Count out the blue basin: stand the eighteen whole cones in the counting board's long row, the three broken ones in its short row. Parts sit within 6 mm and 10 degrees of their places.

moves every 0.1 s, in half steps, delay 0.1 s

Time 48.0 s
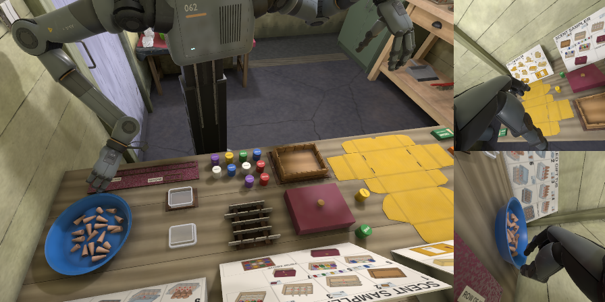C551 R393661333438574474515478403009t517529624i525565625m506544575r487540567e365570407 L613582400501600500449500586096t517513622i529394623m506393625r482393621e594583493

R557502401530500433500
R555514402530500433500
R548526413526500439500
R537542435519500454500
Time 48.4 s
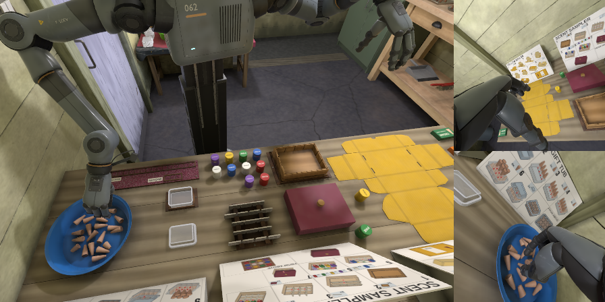C551 R407663312481598494507495400009t517529624i525565625m506544575r487540567e366565397 L613582400500600500449500586096t517513622i529394623m506393625r482393621e594583493

R525548458511500472500
R511542483504500488500
R502526499
R499510503
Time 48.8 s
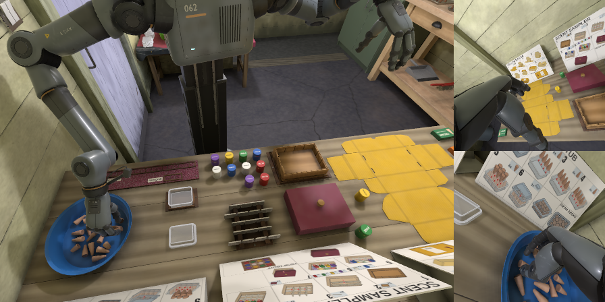C551 R411672305500600501506501400009t517529624i525565625m506544575r487540567e369574392 L613582399500600500449500586096t517513622i529394623m506393625r482393621e594583493

R499502503500500500500
hold
R500502500
hold
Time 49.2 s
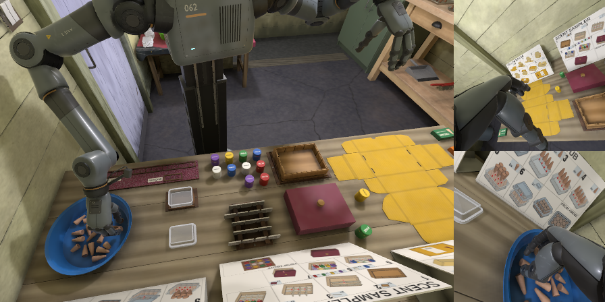C551 R412673305500600501506501400009t517529624i525565625m506544575r487540567e369575392 L613582400500600500449500586096t517513622i529394623m506393625r482393621e594583493

hold
hold
R500506500
R499518498
R499524498
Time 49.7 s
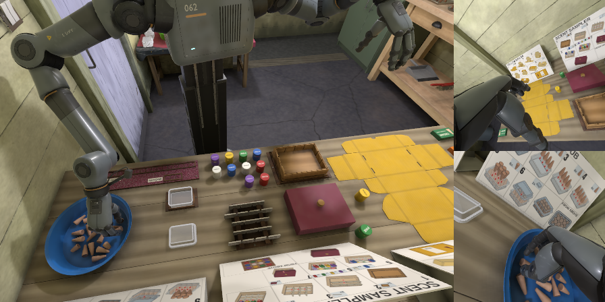C551 R411674305500600501506501400009t517529624i525565625m506544575r487540567e369576392 L613582400500600500449500586096t517513622i529394623m506393625r482393621e594583493

R500522500
R500514500
hold
R501504502
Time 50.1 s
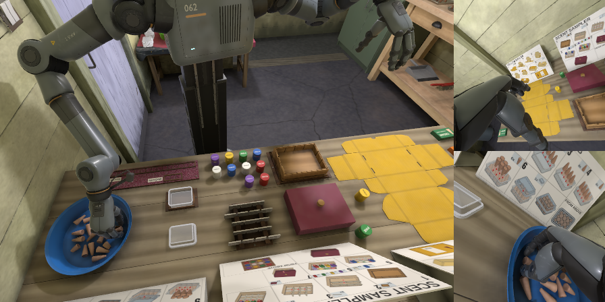C551 R411677304500600501506501400009t517529624i525564625m506544575r487540567e371580392 L613582400500600500449500586096t517513622i529394623m506393625r482393621e594583493

hold
hold
Rt500505500i500494500
hold
R499502503t500505500i500494500
